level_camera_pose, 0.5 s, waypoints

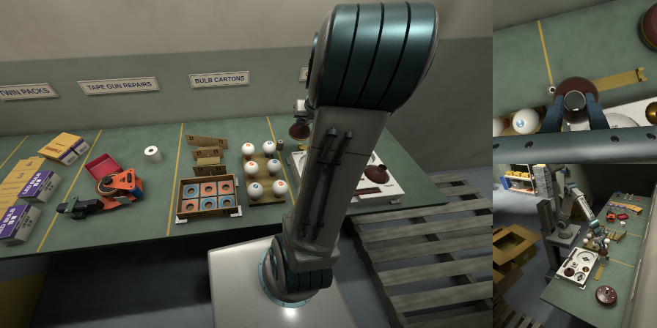R 222 474 586, 1 90 44, 100 1 -3, 30. Base. Camera 668, 0 79 62, 100 0 0
R556618396501590544600501497030 B500500500

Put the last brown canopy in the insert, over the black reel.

R606619385507590544598501482028
